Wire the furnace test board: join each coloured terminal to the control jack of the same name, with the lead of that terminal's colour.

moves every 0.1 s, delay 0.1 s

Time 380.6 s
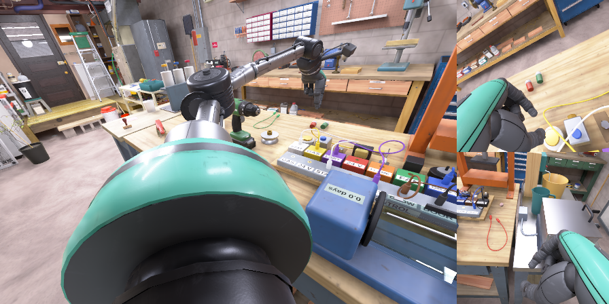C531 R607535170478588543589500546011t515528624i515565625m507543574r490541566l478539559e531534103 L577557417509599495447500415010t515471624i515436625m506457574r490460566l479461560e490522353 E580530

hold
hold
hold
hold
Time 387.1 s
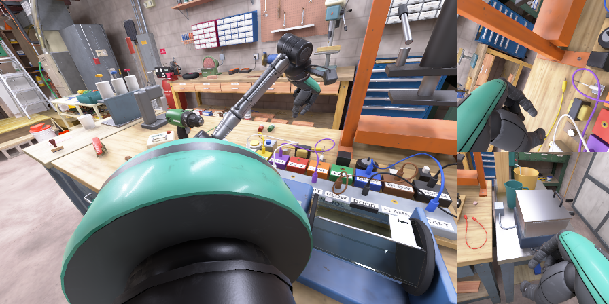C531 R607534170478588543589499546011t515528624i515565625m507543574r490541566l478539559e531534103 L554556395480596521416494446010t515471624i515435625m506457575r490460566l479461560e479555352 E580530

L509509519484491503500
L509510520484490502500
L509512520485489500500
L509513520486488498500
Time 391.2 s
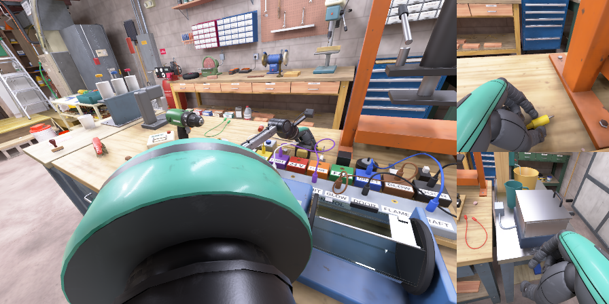C531 R607534170478588543589499546011t515528624i515565625m507543574r490541566l478539559e531534103 L579604413557579479462504408005t518468624i516440626m506457574r490460566l479461560e478574345 E580530

Lt497496500i500505500
Lt497500500i500502500
Lt498495499i501506498m500500499r500499499l500500499
Lt498491497i502510496m500500497r500500497l500500498
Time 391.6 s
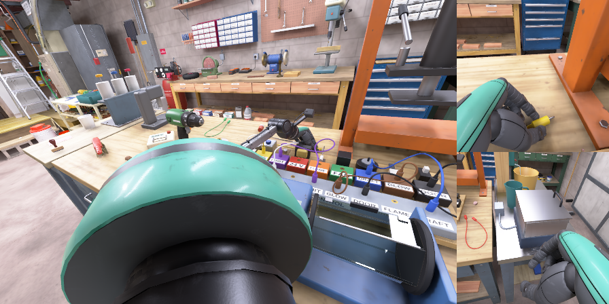C531 R607534170478588543589499546011t515528624i515565625m507543574r490541566l478539559e531534103 L579604413558579480462504408003t518468625i516443626m506457574r490460566l479461559e478574345 E580530

L500504500t498488496i502511495l501500497
L501499500m500500497r500500497
L501493500i501510497m500500497r500500497l501500497
L500488500i501509497m500500497r500500497
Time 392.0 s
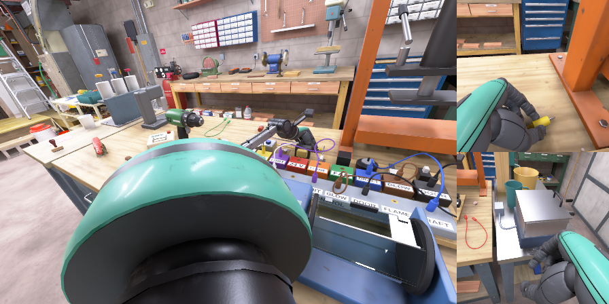C531 R607534170478588543589499546011t515528624i515565625m507543574r490541566l478539559e531534103 L579603413557579479462503408002t516467624i516444625m506456571r490460563l479461556e478573345 E580530

L499485500t501494499i501506499m500500497r500500497l500500498
L499485500t502495499i501505498m500500497l500499498
L500487499r499499499l500499499
L500492500r499498499l500499500
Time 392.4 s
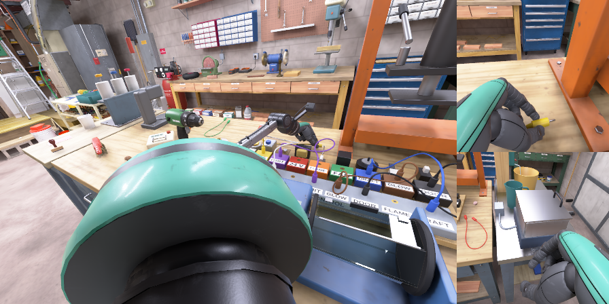C531 R607534170478588543589499546011t515528624i515565625m507543574r490541566l478539559e531534103 L579597413557579480462503408002t516467624i516443626m506456567r491460560l479460553e478571346 E580530

hold
hold
hold
L500492500501501503500
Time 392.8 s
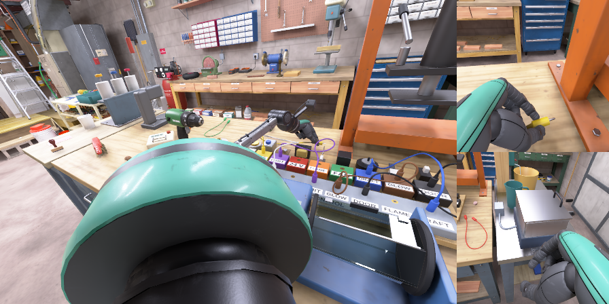C531 R607534170478588543589499546011t515528624i515565625m507543574r490541566l478539559e531534103 L579596413557579480462503408002t517467624i516443625m506456567r490459559l479459554e478571346 E580530

L499484501502502506500
L499475503503503509500t501494498
L499470503504503511500
L498464503505504513500
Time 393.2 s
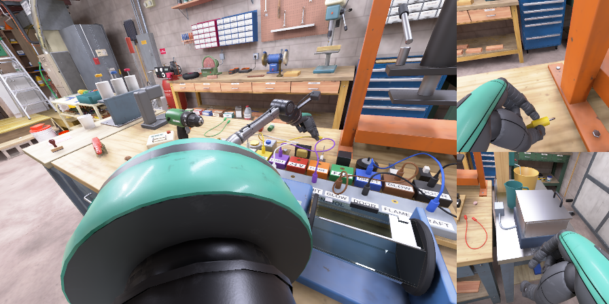C531 R607534170478588543589499546011t515528624i515565625m507543574r490541566l478539559e531534103 L578586414546587481458503409002t517467624i516443625m506456567r490459559l479459554e479562350 E580530

L497463503506504514500e506457512
L496461502506504514500
L495461500506504514500
L495464500506504513500
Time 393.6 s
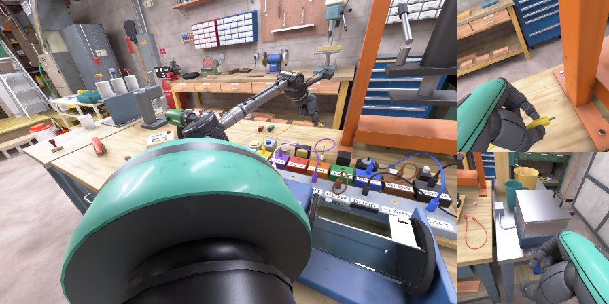C531 R607534170478588543589499546011t515528624i515565625m507543574r490541566l478539559e531534103 L576572415529595486453501412002t517467624i516443625m506456567r490459559l479459554e482548353 E580530

L496470500505504511500
L497478500504503508500
L498485500503502505500
L499493500501501503500
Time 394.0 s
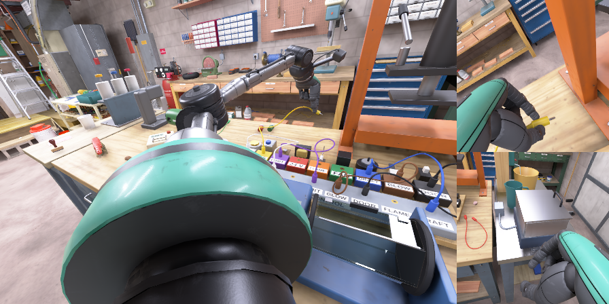C531 R607534170478588543589499546011t515528624i515565625m507543574r490541566l478539559e531534103 L574560416514599492448501414002t517467624i516443625m506456567r490459559l479459554e484529354 E580530

hold
L500499500
hold
hold
B500500501
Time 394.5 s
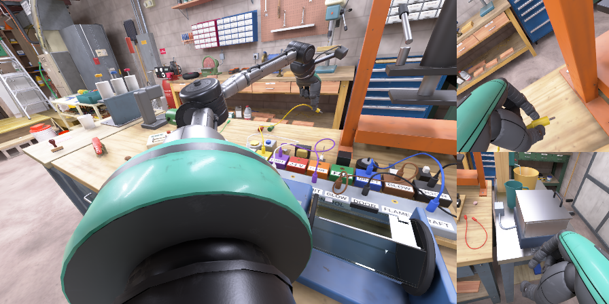C531 R607534170478588543589499546011t515528624i515565625m507543574r490541566l478539559e531534103 L574559416513599492448500415002t517467624i516443625m506456567r490459559l479459554e485528354 E580530

B496497511
B491491528
B485484545
B482481555
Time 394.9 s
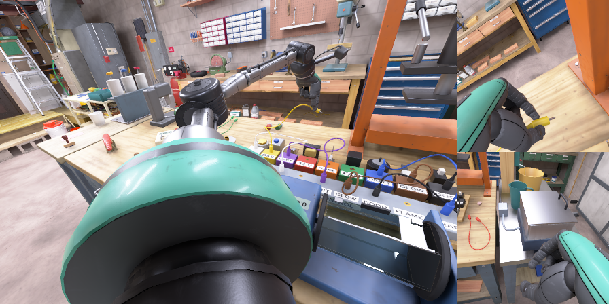C531 R607534169478588542589500546011t515528624i515565625m507543574r490541566l478539559e529534102 L574560416512599492448499414002t517467624i516443625m506456567r490459559l479459554e487527354 E580530

B481481556
B483483550
B488488536
B495495517
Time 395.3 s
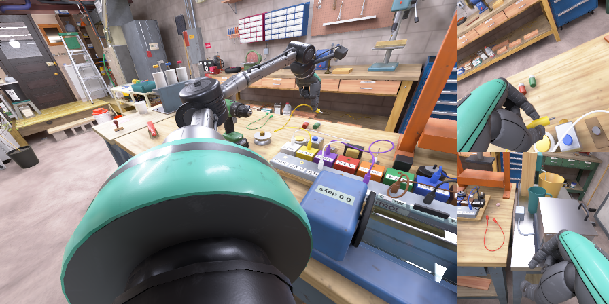C531 R607534170478588543589499546011t515528624i515565625m507543574r490541566l478539559e532534103 L574558416513599492448500415002t517467624i516443625m506456567r490459559l479459554e485528354 E580530

hold
hold
hold
hold
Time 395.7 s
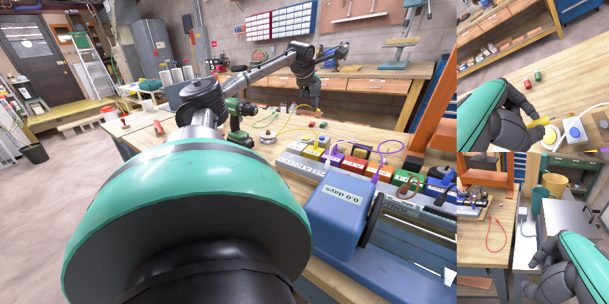C531 R607534170478588542589500546011t515528624i515565625m507543574r490541566l478539559e531534102 L574559416513599492448500415002t517467624i516443625m506456567r490459559l479459554e484528353 E580530

hold
hold
hold
hold
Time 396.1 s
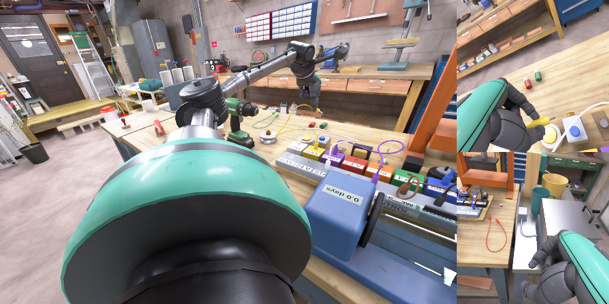C531 R607534170478588543589499546011t515528624i515565625m507543574r490541566l478539559e531534103 L574559416513599492448500415002t517467624i516443625m506456567r490459559l479459554e485528354 E580530

hold
hold
L497500497502502503500
L495502494504505506500
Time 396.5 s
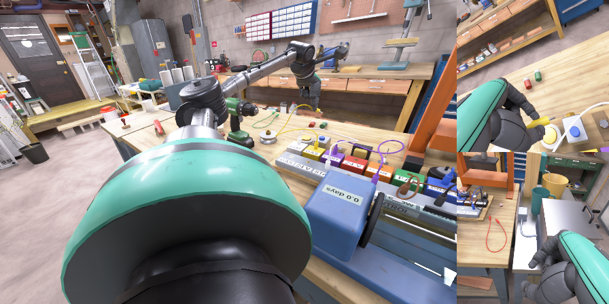C531 R607534170478588543589499546011t515528624i515565625m507543574r490541566l478539559e531534103 L574559416512599493448500415002t517467624i516443625m506456567r490459559l479459554e485528354 E580530

L492503490506508509500
L490504488507510511500
L489504487509511511500
L489504486510512511500t502493498i501507498
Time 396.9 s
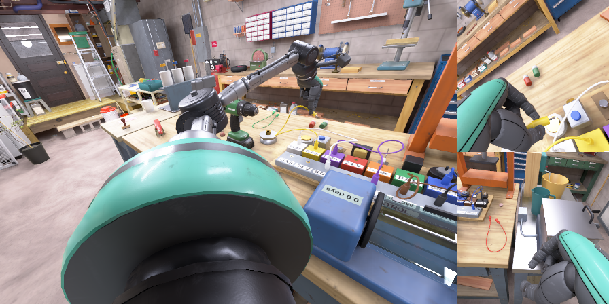C531 R607534170478588543589499546011t515528624i515565625m507543574r490541566l478539559e531534103 L569561411496600503436500423002t517467624i516443625m506456567r490459559l479459554e483537354 E580530

L489504485510511511500t501494499i500506499
L489505486510511511500t501493498i501507498
L489506486511511511500t501492498i501508497m500499498r500499499l500499499
L488506485511511511500t501491498i502510497r500499498l500499498
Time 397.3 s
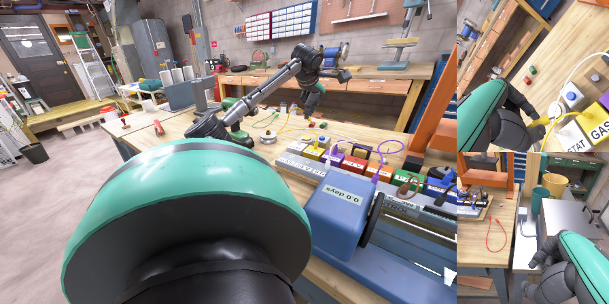C531 R607534170478588543589500546011t515528624i515565625m507543574r490541566l478539559e531534103 L564563405482596520424499435002t518466624i516443626m506456566r490458559l479459553e482551353 E580530

L488506485511511510500t501490497i502510497m500499498
L488506485512511509500t501488496i502511496m500500498r500499498
L489506486512511508500l500500499
L489506486512511508500e486518492
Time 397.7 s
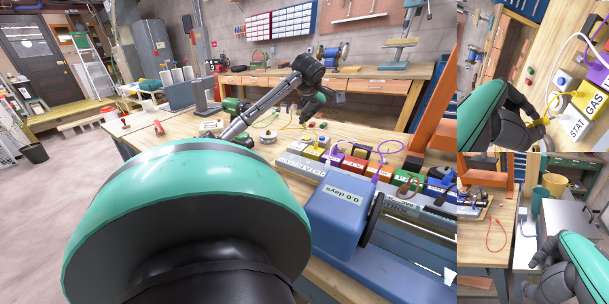C531 R607534170478588543589500546011t515528624i515565625m507543574r490541566l478539559e531534103 L559565400475589538415499447001t518466624i516444626m506455564r490457557l478458552e480559351 E580530

L488506486512511508500t501489497
L488506486512511507500
L489506486512510506500
L489507486512510505500
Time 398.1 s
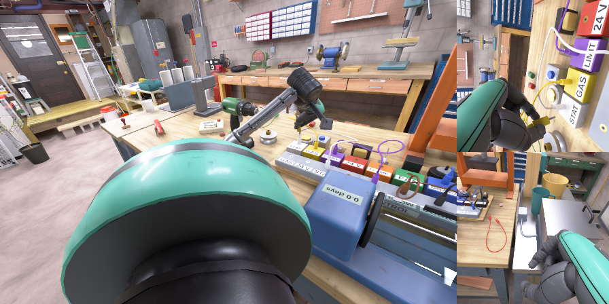C531 R607534170478588543589500546011t515528624i515565625m507543574r490541566l478539559e531534103 L554568394474576560407498463001t518466624i516444626m506455563r490457556l478458551e472570345 E580530

L489507487512510505500
L489507487512510504500t501491497i501510497
L491510488512509503500t501492497i501509497
L493513489511508503500t500496499i500505499
